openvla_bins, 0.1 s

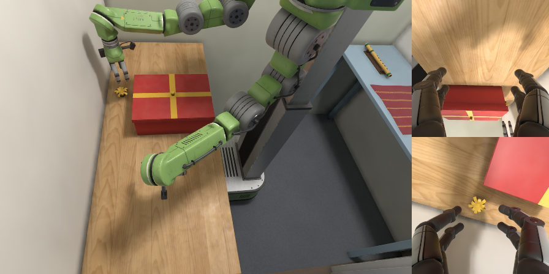R -381 -283 1028, -9 53 84, 45 78 -45, 66, tips 18 -41 146, 18 41 146, -18 41 146, -18 -41 146. L -148 111 822, -13 12 98, -99 5 -14, 125, tips 18 71 147, 18 -70 147, -18 -70 147, -18 70 147. Base. Camera 894, 10 -53 -84

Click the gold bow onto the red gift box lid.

124 131 134 129 122 118 135 128 128 128 128 128 128 128 128 128 128 128 128 128 128 128 128 128 128 251 128 128 128 128 128 128 128 128 128 128 128 128 128 128 128
